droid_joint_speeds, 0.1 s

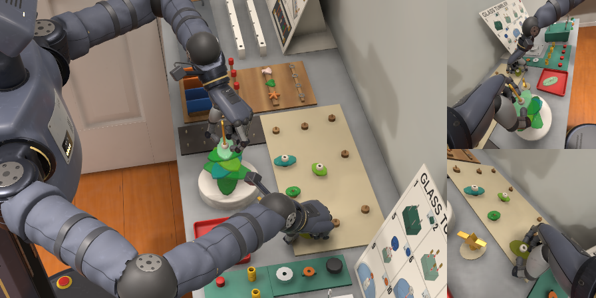R joints 91 46 -107 91 88 -35 20, 604 -161 827, -8 15 -98, 87 50 0, 19, tips 17 23 106, 17 70 107, 6 44 70, -10 40 62, -21 39 56. L joints 84 40 -79 116 81 -57 42, 454 -3 948, -22 -26 -94, -74 67 -1, 17, tips 17 -23 106, 17 -68 108, 7 -43 72, -10 -42 63, -22 -41 56. Torso joints 604. Camera 459 -1107 2012, -1 72 -69, 99 -7 -8

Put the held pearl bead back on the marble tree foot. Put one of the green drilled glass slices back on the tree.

[0.00, 0.00, 0.00, 0.00, 0.00, 0.00, 0.00, 0.97, 0.000, 0.000, 0.000, 0.000, 0.000, 0.000, 0.000, 0.000, -0.017, 0.001, -0.001, -0.014, 0.000, 0.000, 0.000, 0.00, 0.00, 0.00, 0.00, 0.00, 0.00, 0.00, 0.80, 0.000, 0.000, 0.000, 0.000, 0.000, 0.000, 0.000, 0.000, 0.000, 0.000, 0.011, 0.035, 0.010, 0.020, 0.013, 0.000]
